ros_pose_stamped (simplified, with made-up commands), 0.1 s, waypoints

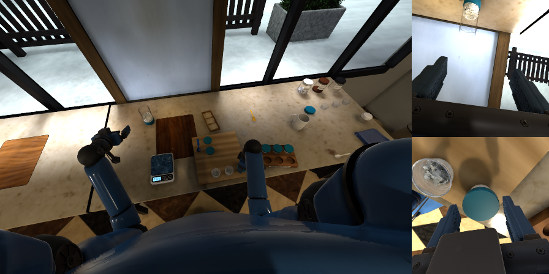R 381 -281 73, 0 0 -100, 71 -71 0, 66. L 576 330 313, 85 0 -53, 0 100 0, 94. Base. Head -10 57. Camera 99 -13 894, 53 -10 -84, -18 -98 0
right_pose: {position: {x: 0.3814, y: -0.2813, z: 0.0729}, orientation: {x: 0.924, y: 0.382, z: 0.000, w: 0.001}}
right_gripper: {position: 0.0662}
left_pose: {position: {x: 0.5760, y: 0.3296, z: 0.3126}, orientation: {x: -0.002, y: 0.875, z: 0.000, w: 0.485}}
left_gripper: {position: 0.0940}
base: {forward: 0.0000, left: 0.0000, turn_left: 0.000}
head: {pan: -0.181, tilt: 1.001}

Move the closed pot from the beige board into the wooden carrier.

right_pose: {position: {x: 0.3810, y: -0.2812, z: 0.0682}, orientation: {x: 0.925, y: 0.381, z: 0.000, w: 0.002}}
left_pose: {position: {x: 0.5761, y: 0.3295, z: 0.3118}, orientation: {x: -0.002, y: 0.875, z: 0.000, w: 0.485}}
base: {forward: 0.0002, left: -0.0004, turn_left: 0.000}
head: {pan: -0.181, tilt: 0.986}
